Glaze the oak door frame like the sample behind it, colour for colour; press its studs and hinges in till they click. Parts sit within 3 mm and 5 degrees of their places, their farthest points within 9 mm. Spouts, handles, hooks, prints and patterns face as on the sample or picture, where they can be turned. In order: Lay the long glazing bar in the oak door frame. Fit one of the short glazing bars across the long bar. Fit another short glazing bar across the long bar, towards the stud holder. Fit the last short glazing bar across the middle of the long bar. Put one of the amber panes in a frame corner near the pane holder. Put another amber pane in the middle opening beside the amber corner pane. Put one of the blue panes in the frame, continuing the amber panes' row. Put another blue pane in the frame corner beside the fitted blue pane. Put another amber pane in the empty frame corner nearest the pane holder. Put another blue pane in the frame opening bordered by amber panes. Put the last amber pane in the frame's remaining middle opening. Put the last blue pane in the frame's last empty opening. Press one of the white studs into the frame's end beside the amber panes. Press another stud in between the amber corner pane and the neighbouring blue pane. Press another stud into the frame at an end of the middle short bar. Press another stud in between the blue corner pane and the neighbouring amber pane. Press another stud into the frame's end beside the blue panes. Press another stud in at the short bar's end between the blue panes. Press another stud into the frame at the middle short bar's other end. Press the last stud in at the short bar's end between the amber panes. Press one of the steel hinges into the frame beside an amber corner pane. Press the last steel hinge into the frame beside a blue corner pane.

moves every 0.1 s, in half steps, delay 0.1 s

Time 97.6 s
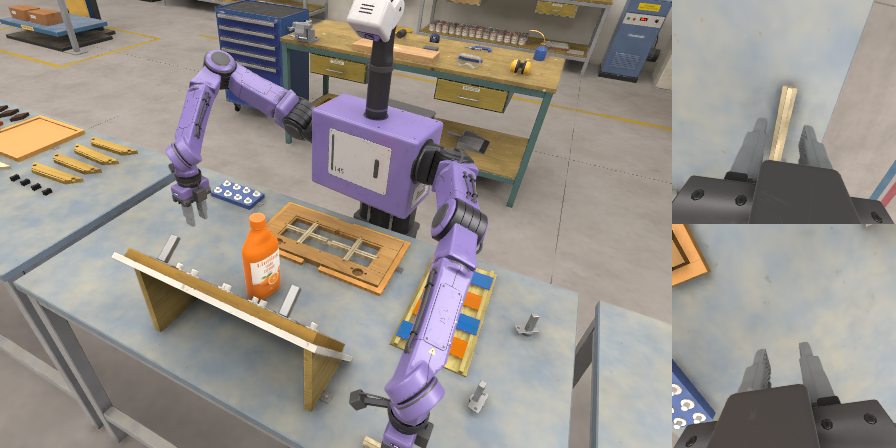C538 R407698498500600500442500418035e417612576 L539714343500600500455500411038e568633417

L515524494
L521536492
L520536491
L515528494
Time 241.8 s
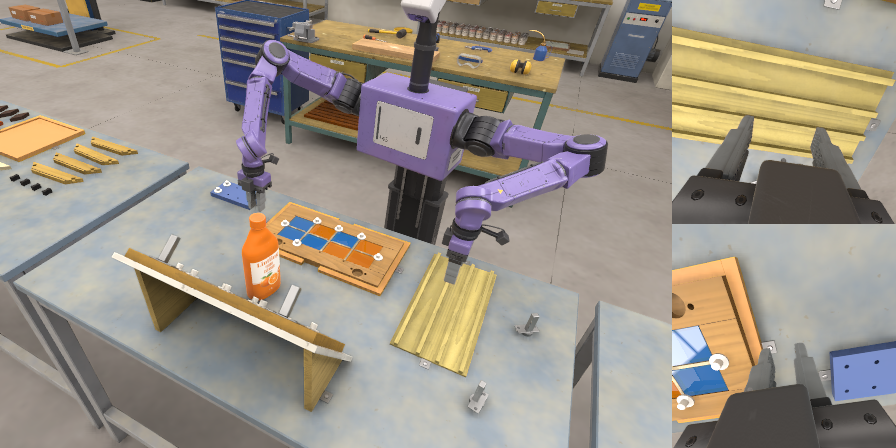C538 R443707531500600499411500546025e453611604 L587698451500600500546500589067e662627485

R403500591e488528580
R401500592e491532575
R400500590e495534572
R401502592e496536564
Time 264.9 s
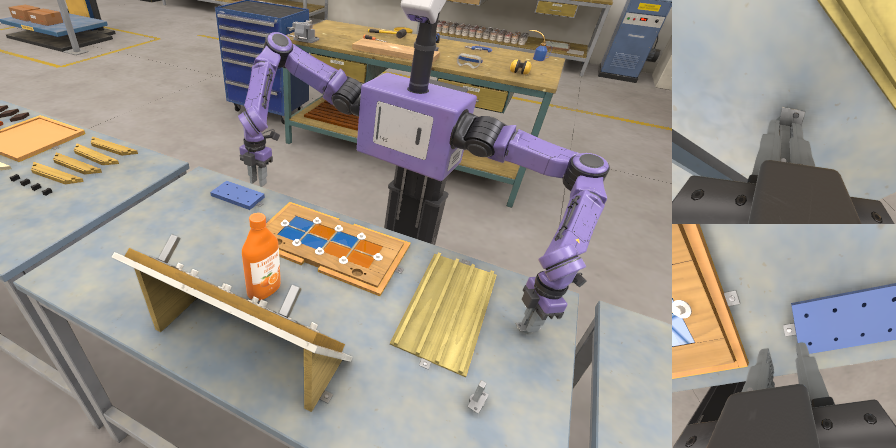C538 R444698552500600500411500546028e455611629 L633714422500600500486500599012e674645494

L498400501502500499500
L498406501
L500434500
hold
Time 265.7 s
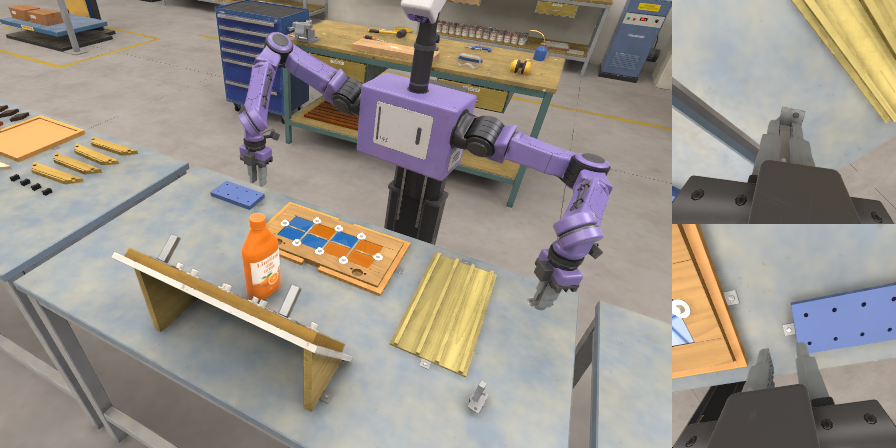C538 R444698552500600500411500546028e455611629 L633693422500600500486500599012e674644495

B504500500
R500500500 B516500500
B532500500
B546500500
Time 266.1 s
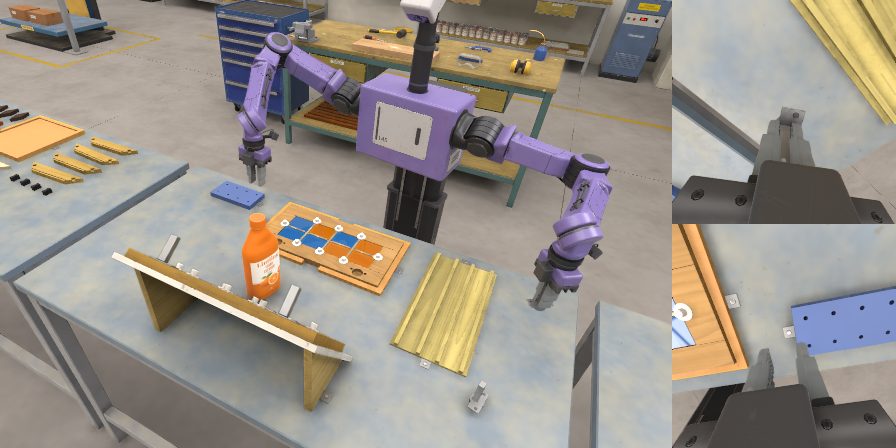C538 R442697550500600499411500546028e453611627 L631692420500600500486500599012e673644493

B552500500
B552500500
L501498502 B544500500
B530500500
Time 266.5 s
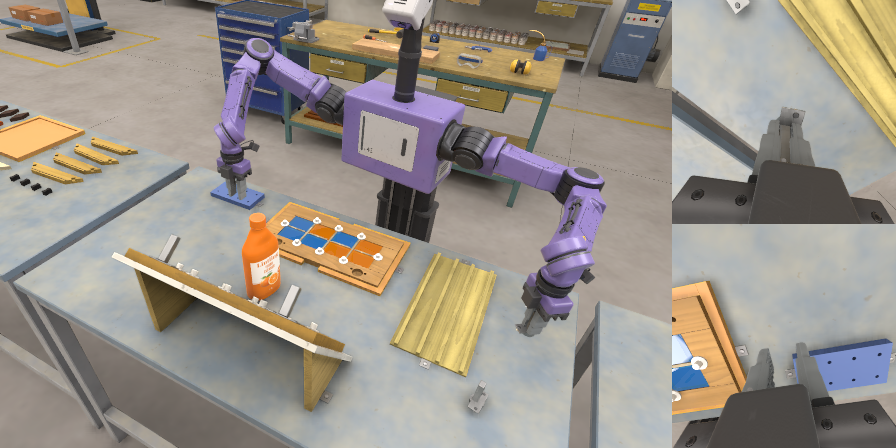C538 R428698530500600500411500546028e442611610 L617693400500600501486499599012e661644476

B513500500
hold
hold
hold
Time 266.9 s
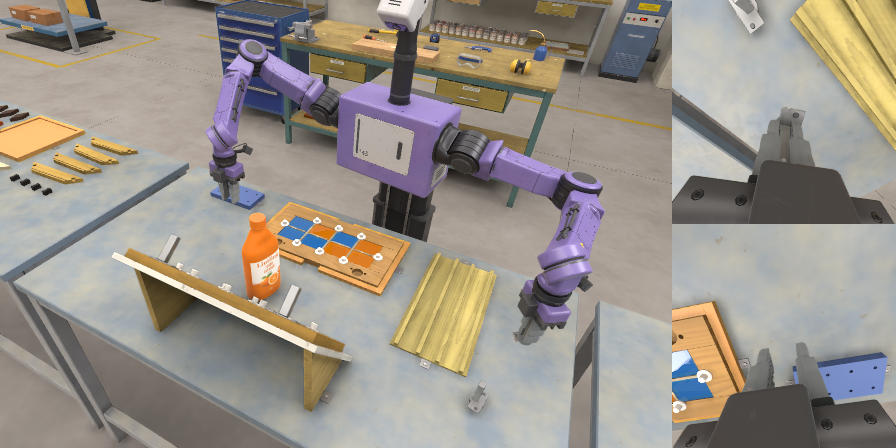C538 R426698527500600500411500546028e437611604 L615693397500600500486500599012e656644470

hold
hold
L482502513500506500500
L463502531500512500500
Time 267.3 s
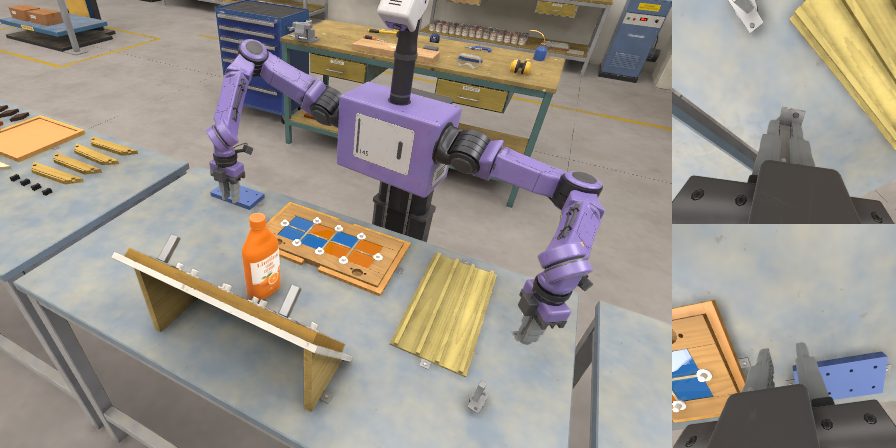C538 R426698527500600500411500546028e437611604 L615693397500600500486500599012e657644470

L436506552500518500500
L415510567500518500500
L401514575501518502500
L396514578501518502500
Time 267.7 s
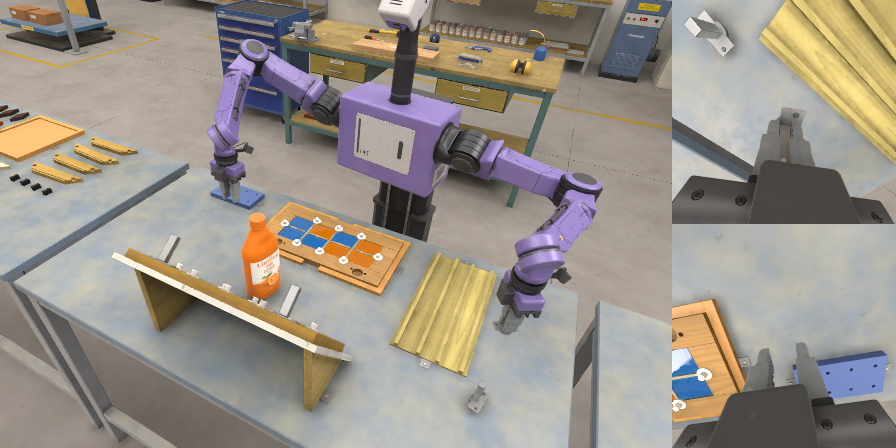C538 R426698527500600500411500546028e437611604 L604694406500600500496500600012e657646470

L396512581501520502500
L397512583501520502500
L397512583501520502500
L396512581501518502500
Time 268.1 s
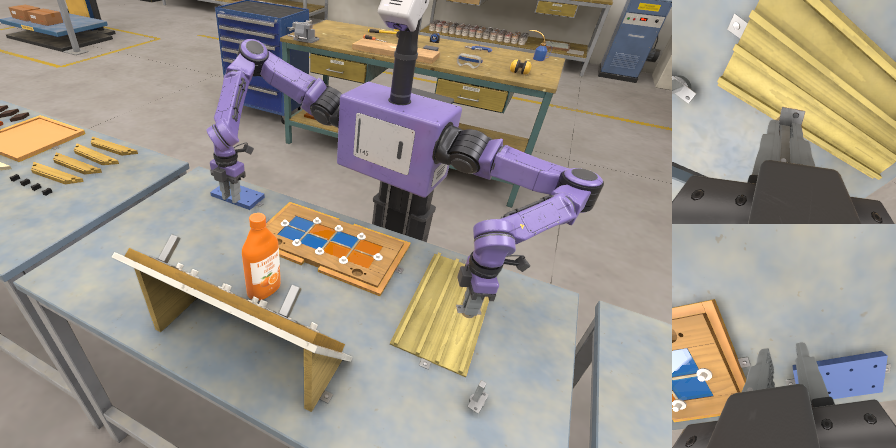C538 R426698527500600500411500546028e437611604 L586696419500600500507500600012e655641468

L395512579501518502500
L395512579501518502500
L396514581501520502500
L396514581501520502500
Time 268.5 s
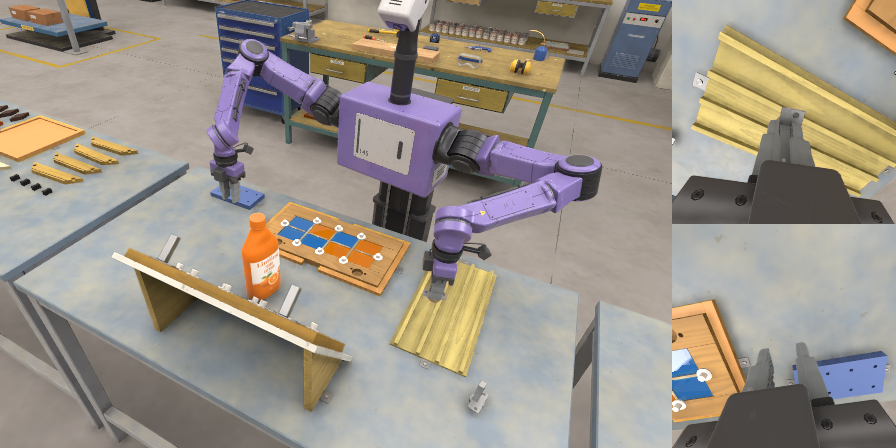C538 R426698527500600500411500546028e437611604 L569699433500600500518500598012e647629462

L396514581501518502500e406442461
L394512582501518502500e396450463
L394512582501518502500e391458467
L393512581501520502500e383464473
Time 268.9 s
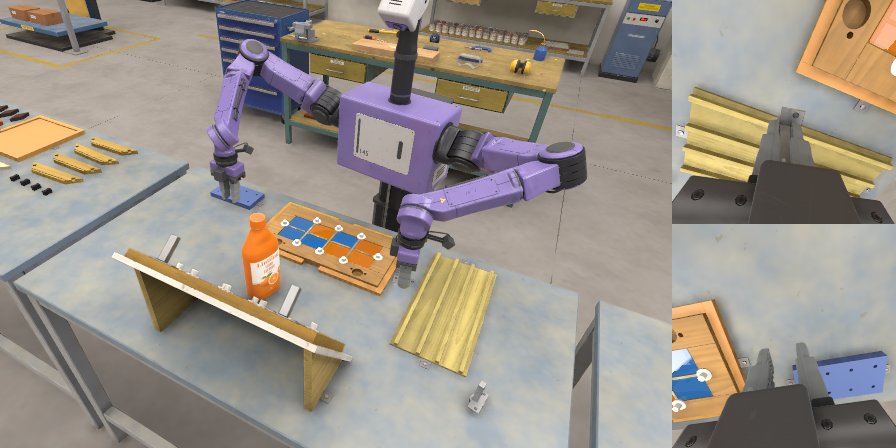C538 R426698527500600500411500546028e437611604 L551701446501600500528500596012e632618456

L393514581501520502500e379472478
L395516579501520502500e376480484
L403524574501518502500e383492490
L416534564500518503500e395504493
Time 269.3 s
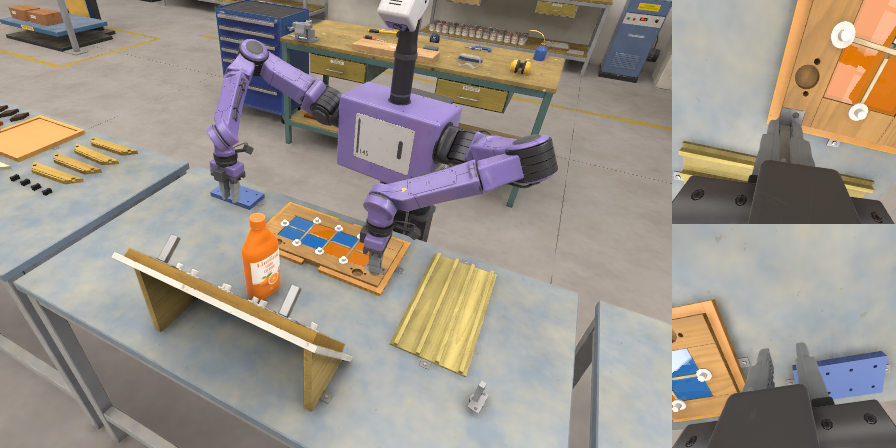C538 R426698527500600500411500546028e437611604 L534704460501600500539499592012e611612451

L444544542
L472544522
L490532507501502502500
hold
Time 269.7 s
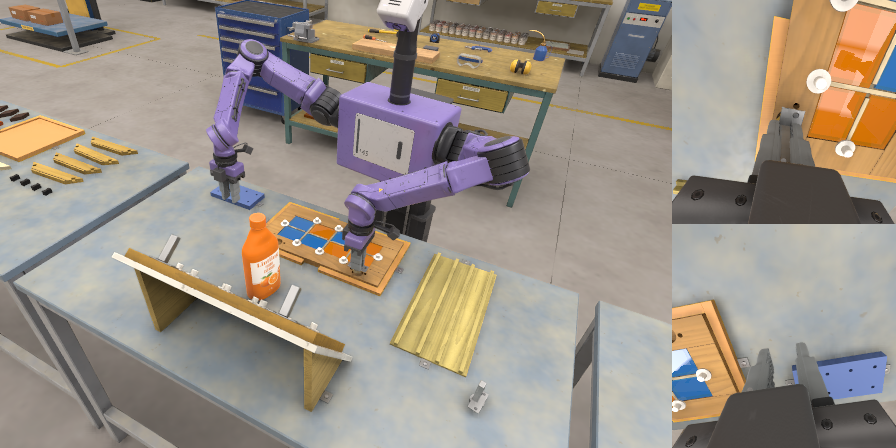C538 R426698527500600500411500546028e437611604 L525711467500600500545500589012e596614450

hold
hold
hold
L501500502
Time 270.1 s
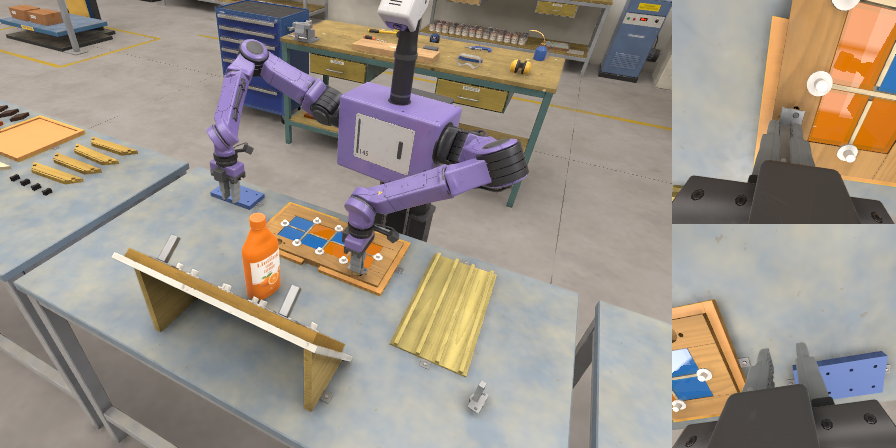C538 R426698527500600500411500546028e437611604 L525712467500600500546500589012e595615450

L501502502
L502504503
L501508502
L501510502
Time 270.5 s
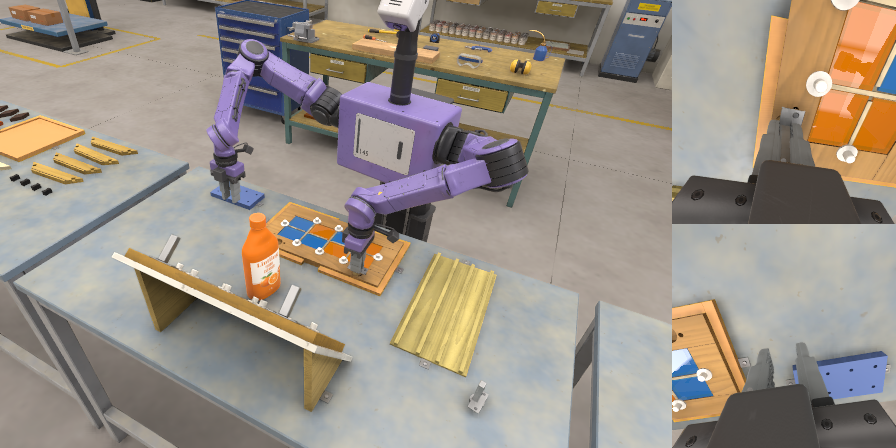C538 R426698527500600500411500546028e437611604 L525712467500600500546500589012e595615450

L500514500
L500524500
L500534500
L500538500
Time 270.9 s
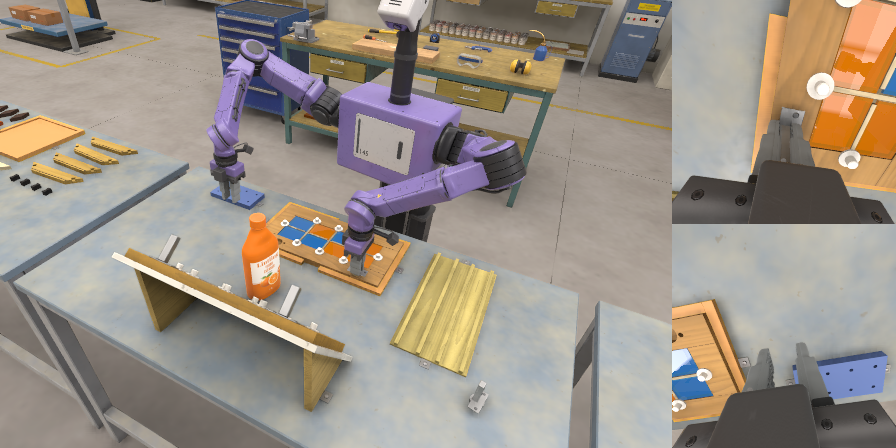C538 R426698527500600500411500546028e437611604 L525715467500600500546500589012e594616450

L500544500e489526491
L500546500
L500540500
L500520500
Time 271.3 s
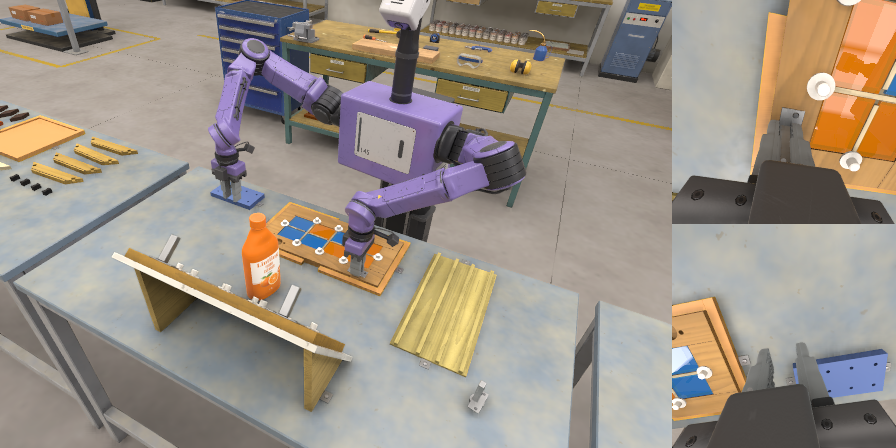C538 R427697528500600499411500546028e437611604 L525716467500600500546500589012e593617449

L500500500
L500494500
L500494500500500500500
hold
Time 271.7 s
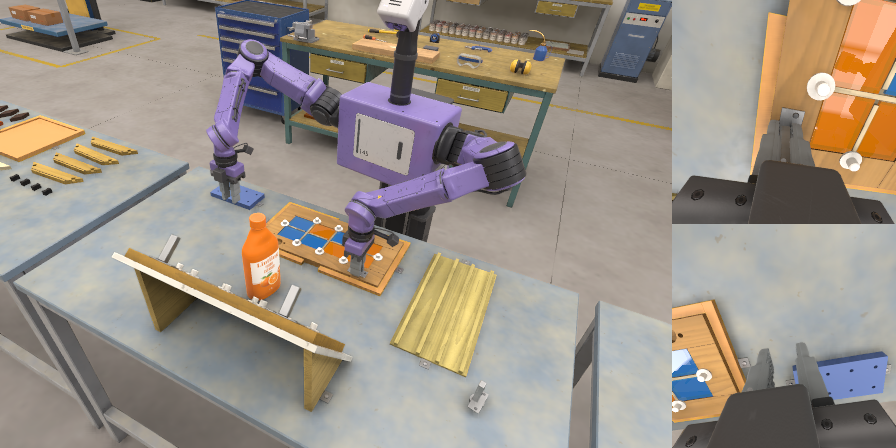C538 R426698527500600500411500546028e437611604 L525716467500600500546500589012e594616449

hold
hold
hold
L500496500500500500524
hold
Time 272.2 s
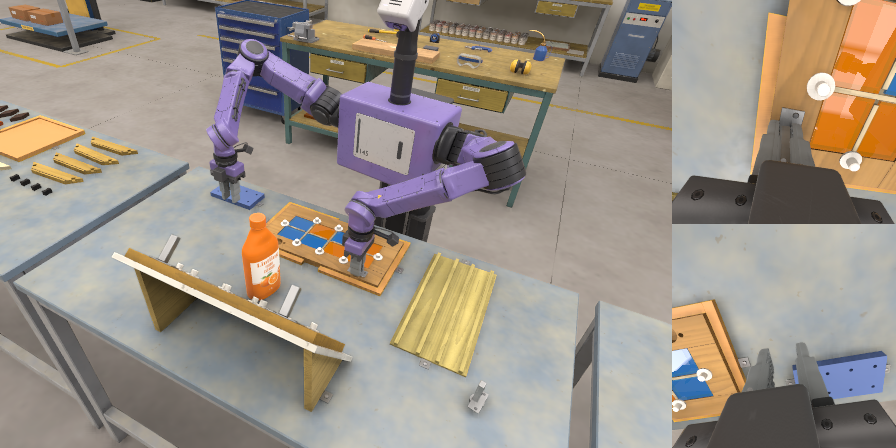C538 R426698527500600500411500546028e437611604 L525715467500600500546500589012e594616449

hold
hold
L500486500
L500460500
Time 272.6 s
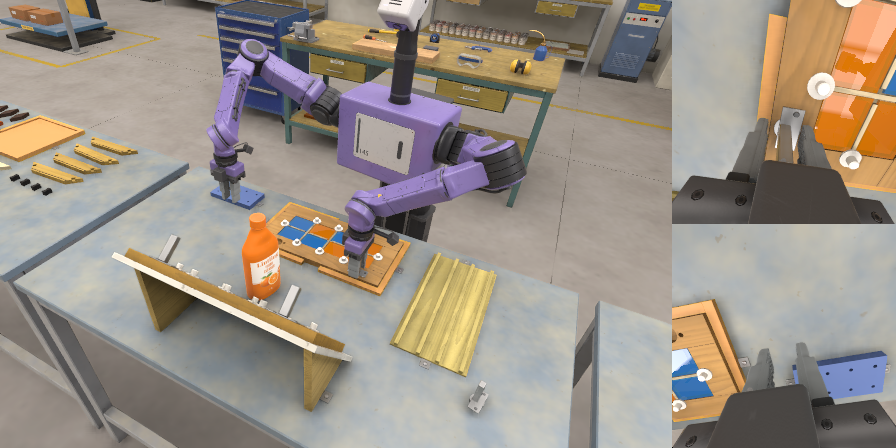C538 R426698527500600500411500546028e437611604 L525715467500600500546500589036e594616450

L500432500e526476509
L501418502e531468512
L509422489
L523436467500502500500
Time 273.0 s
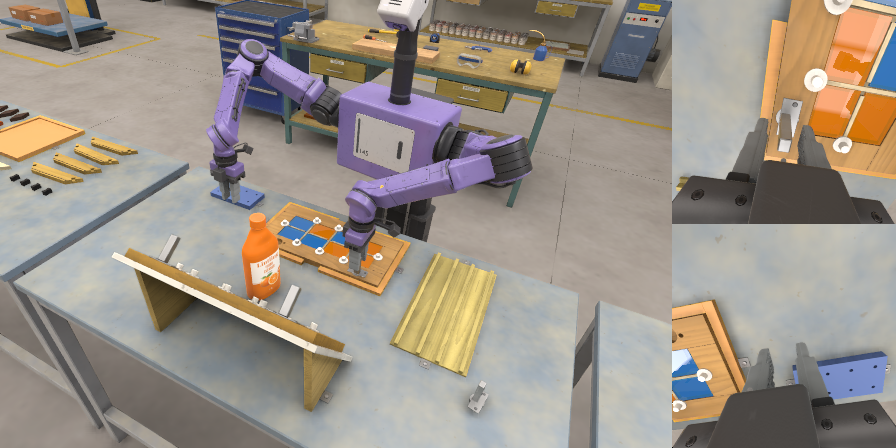C538 R426698527500600500411500546028e437611604 L525706467500600500546500589036e598612451

L541456440502504499500
L556476414502506499500
L567490397500506500500e587532498
L572498390500506500500e587540498
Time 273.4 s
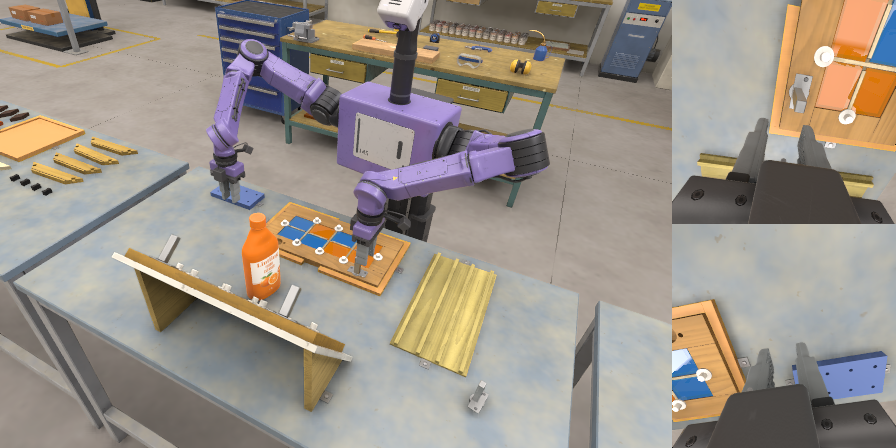C538 R426698527500600500411500546028e437611604 L530696459500600500548500588036e608610452

L574500389500506500500e580538502
L574502389499506498500e569536505
L574502389499506498500e561536506
L574502389499506498500
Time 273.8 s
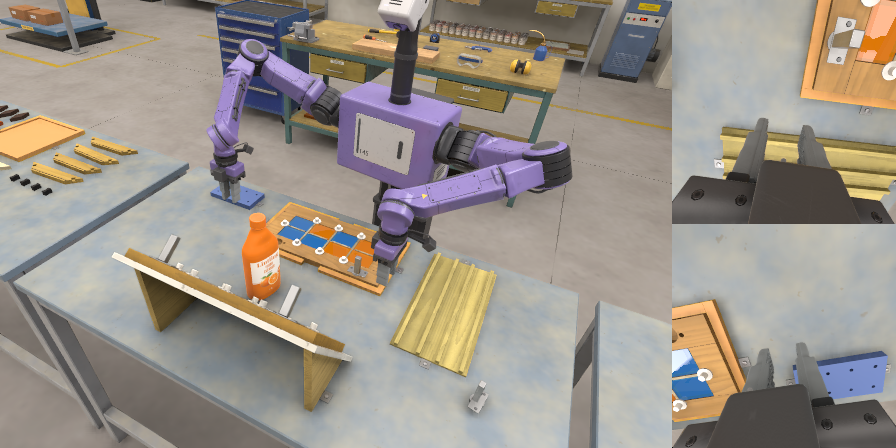C538 R426698527500600500411500546028e437611604 L542696440499600501551500586036e622617452

L575502388499506498500
L575502388499506498500
L575500388499506498500
L574500389499506498500
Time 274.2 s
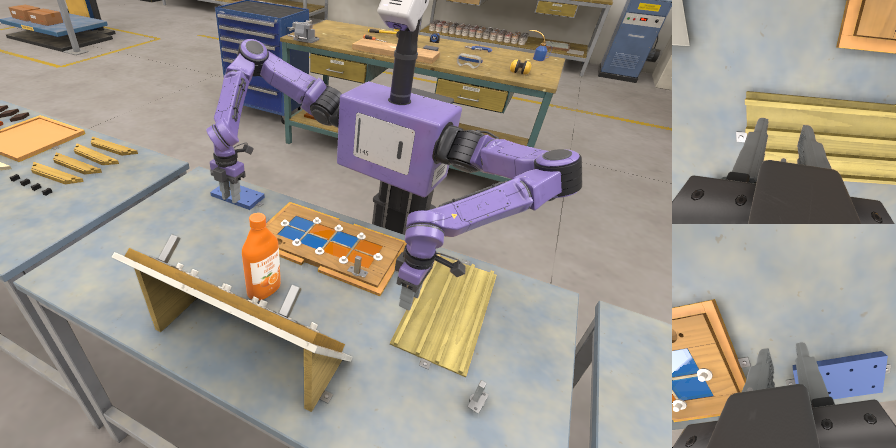C538 R426698527500600500411500546028e437611604 L555696421499600501554500584036e630622453

L572500388499506498500e509522499
L572500388497506500500
L572502388498506501500
L572500388497506500500
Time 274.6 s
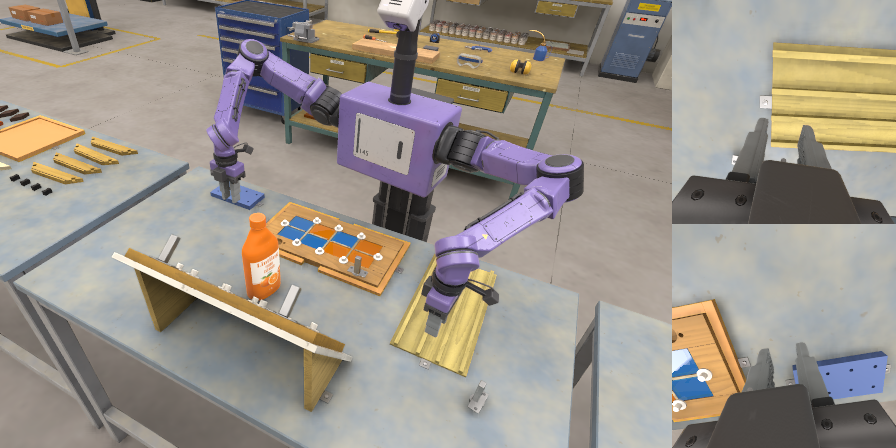C538 R426698527500600500411500546028e437611604 L567696402500600501557499582036e632625453

L572502388499506498500
L571504389499506498500
L561512403497506500500
L545526429497506500500
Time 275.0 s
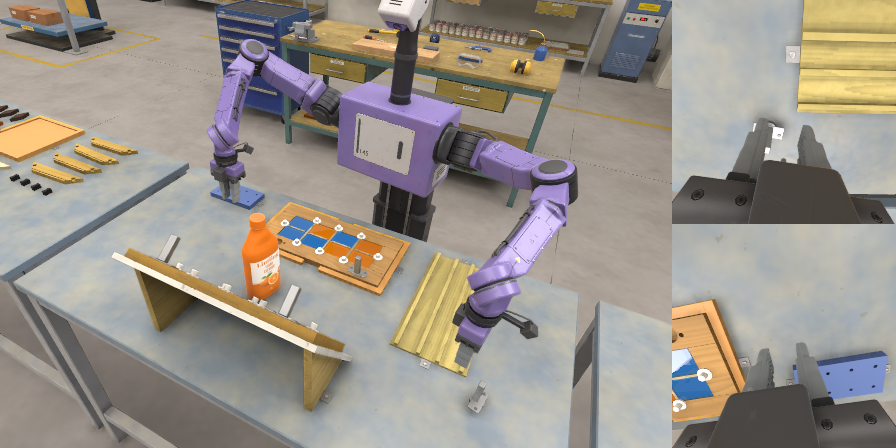C538 R426698527500600500411500546028e437611604 L580697383500600501560499580036e627627451

L526528457
L511520480
hold
hold
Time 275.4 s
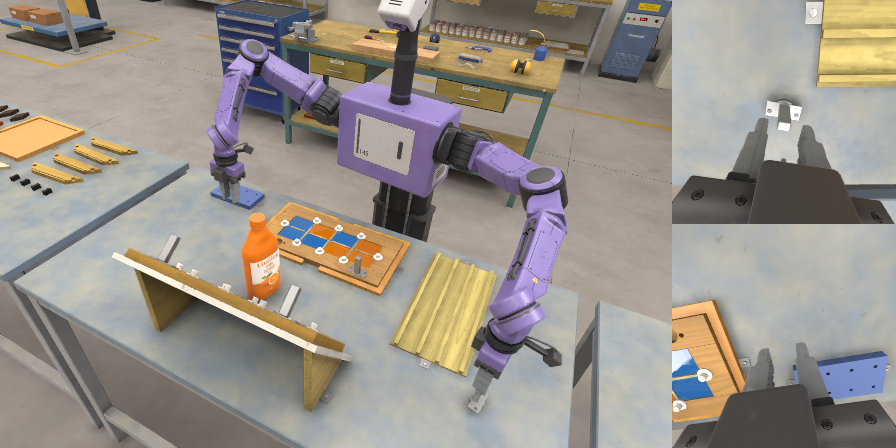C538 R426698527500600500411500546028e437611604 L586701374500600501562500578036e622631448

hold
L500522500
L500542500
L500560500e497528495
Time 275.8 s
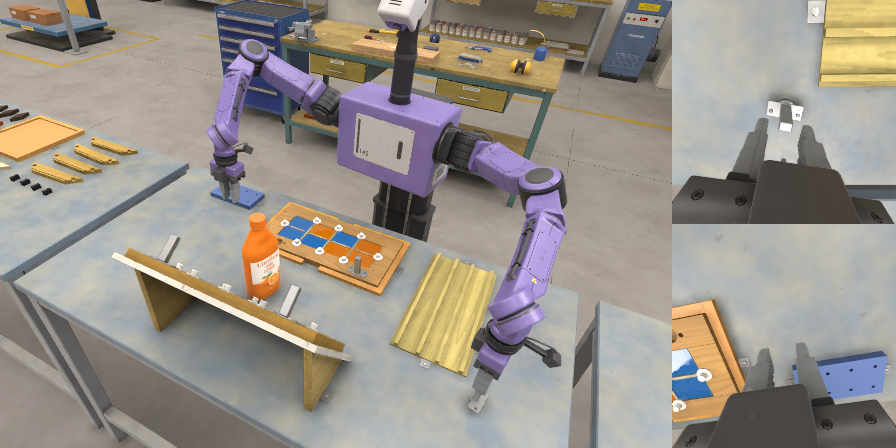C538 R426698527500600500411500546028e437611604 L586701374500600500562500578036e622631448

L500562500
L500564500
L501560502
L501544502
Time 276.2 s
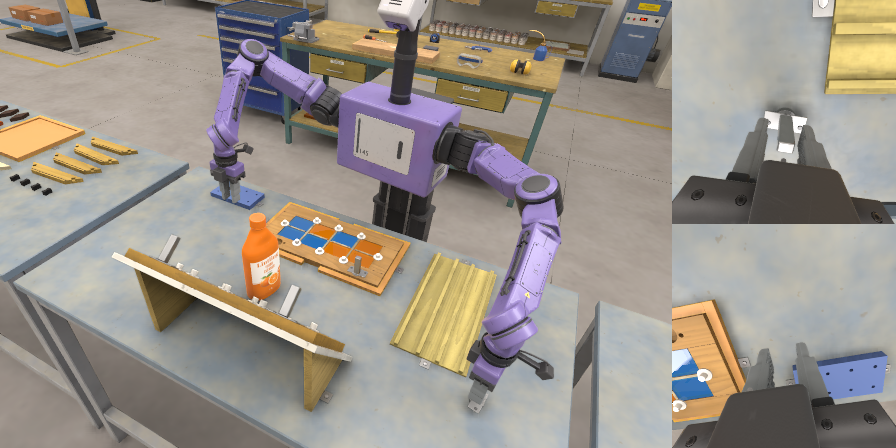C538 R426698527500600500411500546028e437611604 L586712374500600500562500579036e621635447

L500526500
L500510500
hold
hold
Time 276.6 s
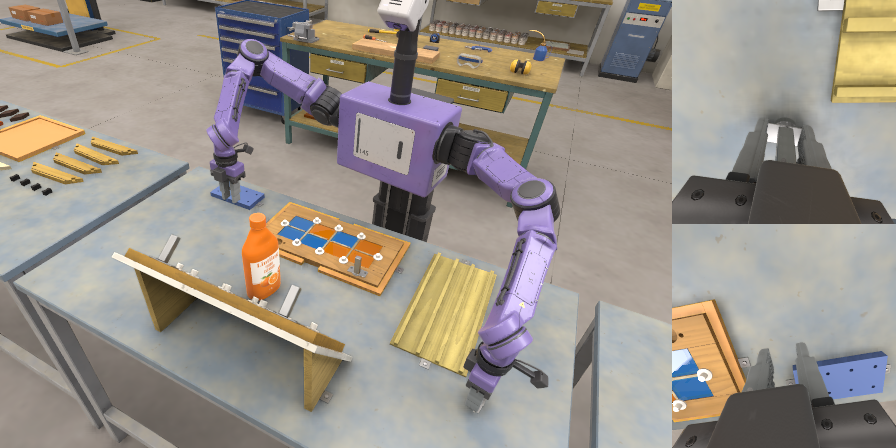C538 R426698527500600500411500546028e437611604 L586718374500600500562500579036e620638446

L500498500500502500464
hold
hold
L500500500
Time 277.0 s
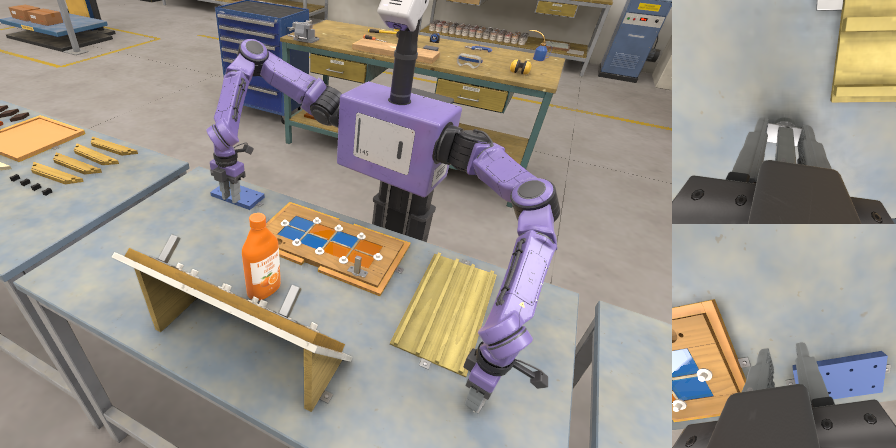C538 R426698527500600500411500546028e437611604 L586718374500600500563500578036e620638447

hold
hold
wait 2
L500476500500486500500
L498452504500474500500
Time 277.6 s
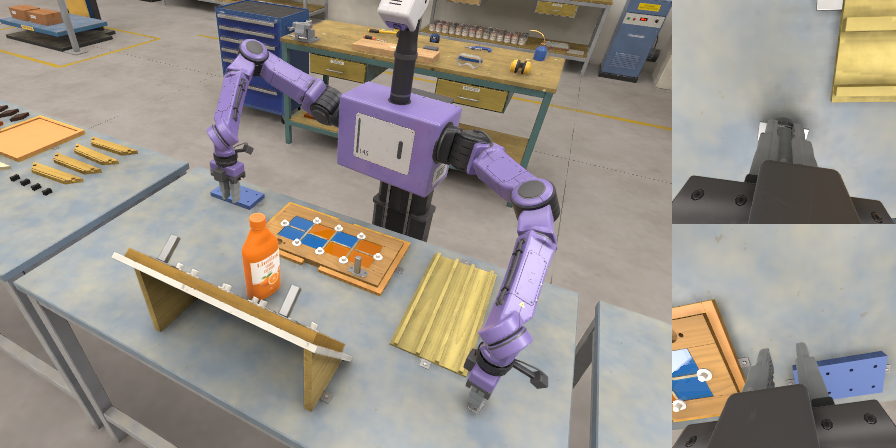C538 R426698527500600500411500546028e437611604 L586718374500600500562500578016e620638447

L479428522500466500500
L455424547500464500500
L430440574500464500500
L411464590500462500500e519466513
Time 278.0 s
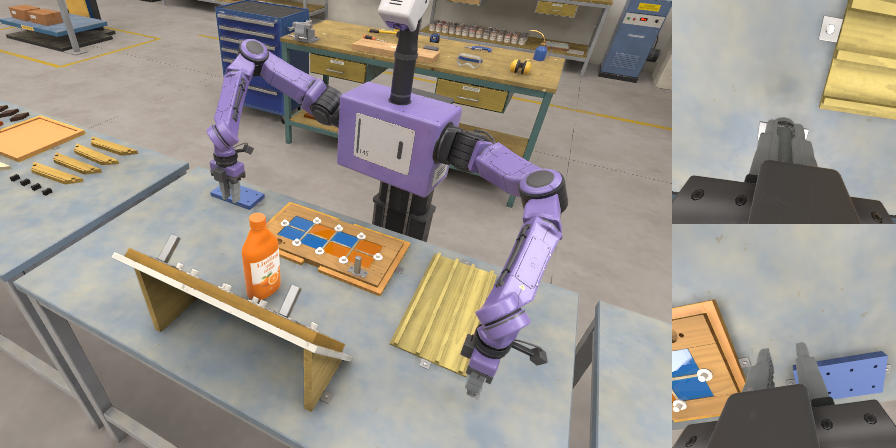C538 R426698527500600500411500546028e437611604 L582707378500600500546500589016e623632448

L404486600503462500500
L401498602503462500500
L401500602503464500500
L399500603500464500500e476470500
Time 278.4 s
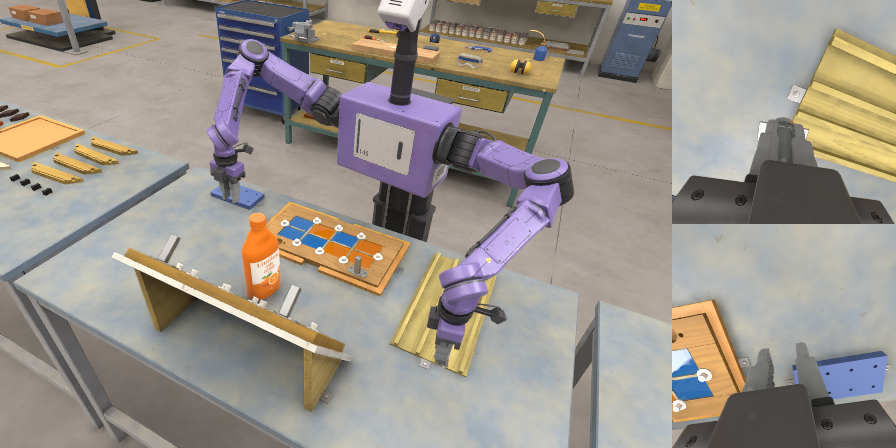C538 R426698527500600500411500546028e437611604 L566704394500600500525500597016e625626450

L399498603500462500500
L400500605501462502500
L401500602501462502500
L402500604501464502500e436466499
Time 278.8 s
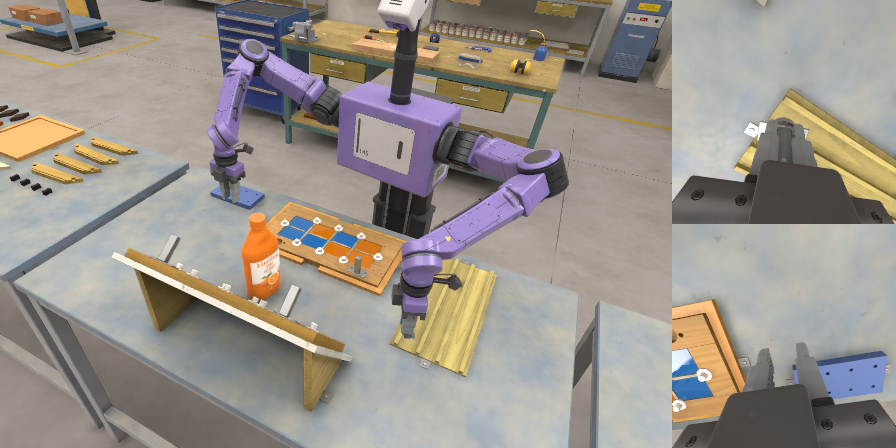C538 R426698527500600500411500546028e437611604 L549704412500600500504500600016e619620450

L401498602501464502500e430468501
L401500602501462502500e422470504
L401500602501462502500e413468508
L401500602500462500500e406468515
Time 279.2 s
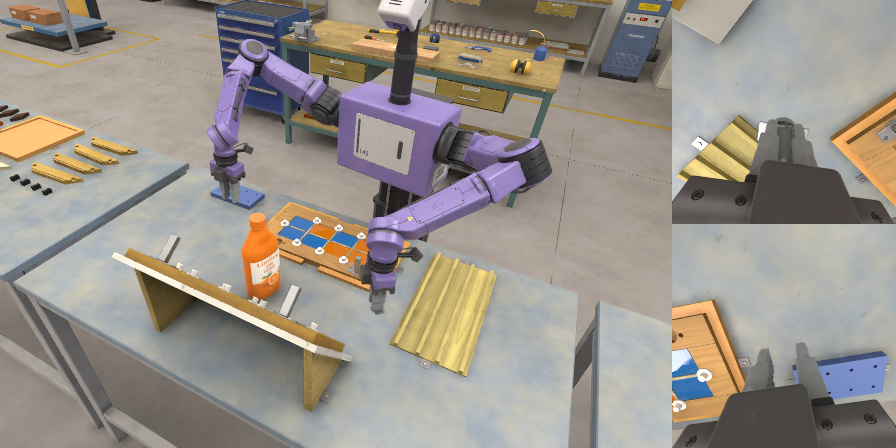C538 R426698527500600500411500546028e437611604 L532704429500600500482500598016e607614450

L401498602500464500500e402470520
L401498602501464502500e399474527
L401498602501464502500e398478533
L402500601501462502500e397482538
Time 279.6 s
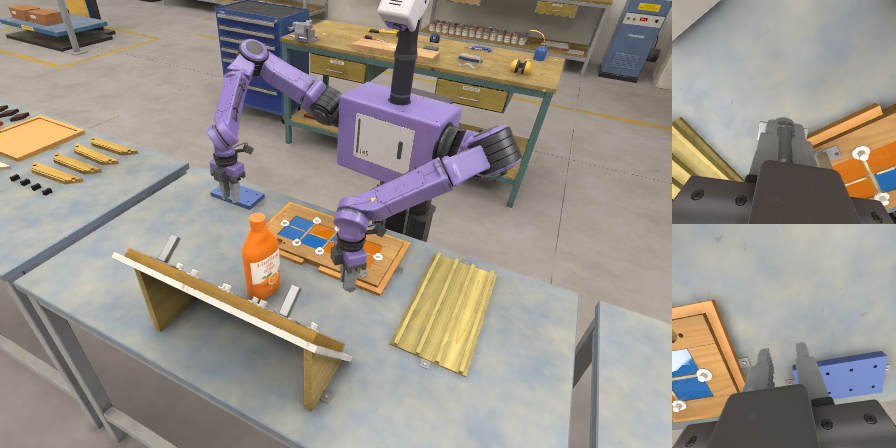C538 R426698527500600500411500546028e437611604 L515704446500600499461500592016e590609453

L402500601501462502500e397486546
L402498601501462502500e399490552
L401498602501462502500e401496558
L401498602500464500500e402504562
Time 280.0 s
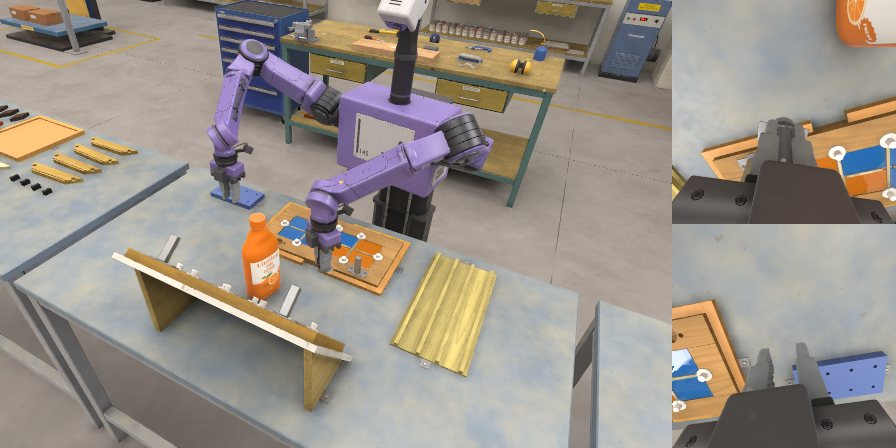C538 R426698527500600500411500546028e437611604 L498704463500600500441500581016e573606461

L402500601500464500500e405510567
L402500601501464502500e409514572
L402500601500462503500e414520576
L402502601500462503500e418530578
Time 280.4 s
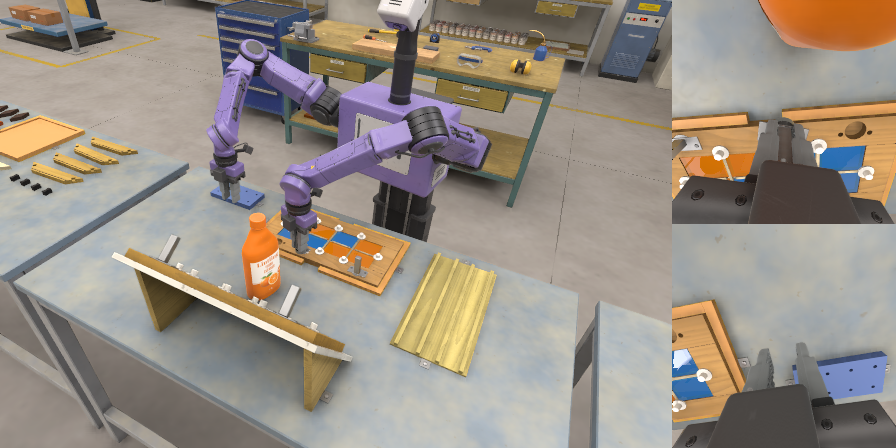C538 R426698527500600500411500546028e437611604 L481704481500600500425500566016e556608472

L408510595498464501500e426552562
L418522582501466502500e438568544
L445536554501476502500e458570517
L473542524e476560497
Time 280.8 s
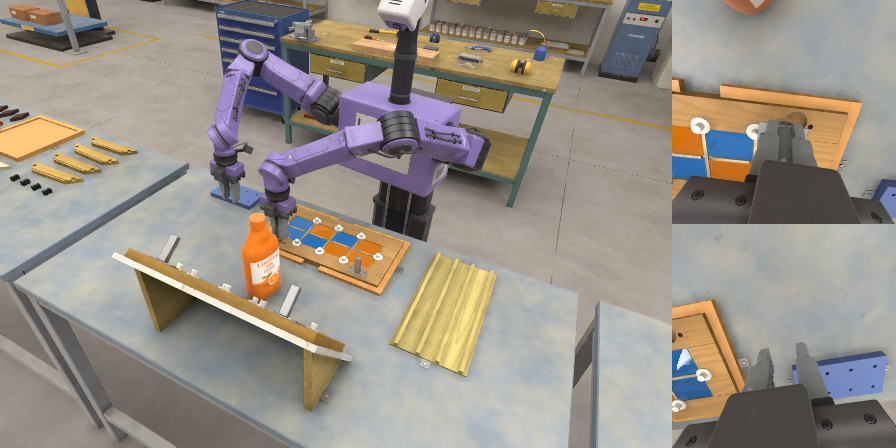C538 R426698527500600500411500546028e437611604 L466706497500600500413500549016e543615483

L491532504e492538489
L500516497
hold
hold
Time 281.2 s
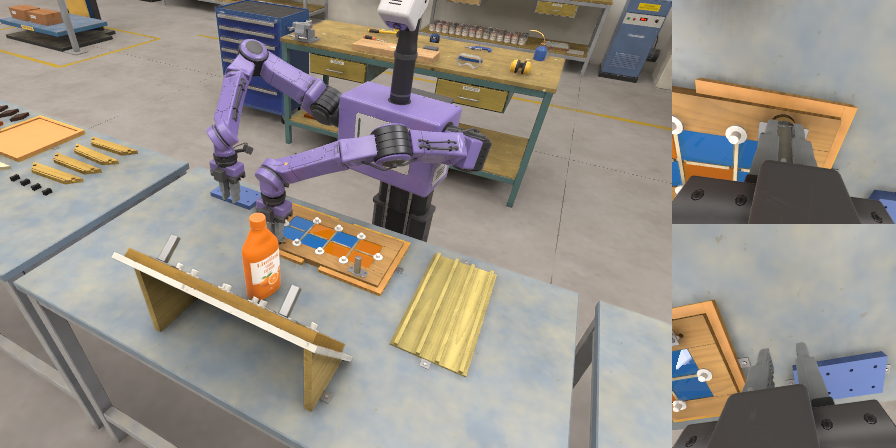C538 R426698527500600500411500546028e437611604 L464711498500600500411500546016e540623483

hold
hold
L502502499
L502506499e500512493
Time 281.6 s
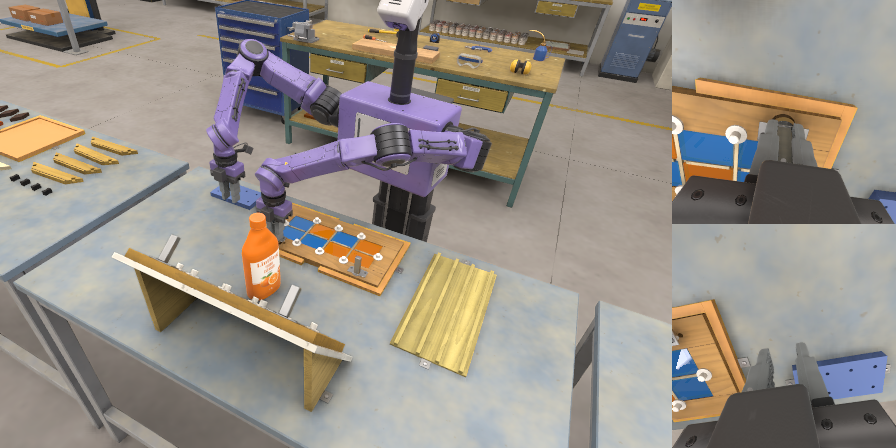C538 R426698527500600500411500546028e437611604 L464711498500600500411500546016e540623483

L501508502e501514492
L501510502e500518490
L500510500e499512496
L500514500e498514497
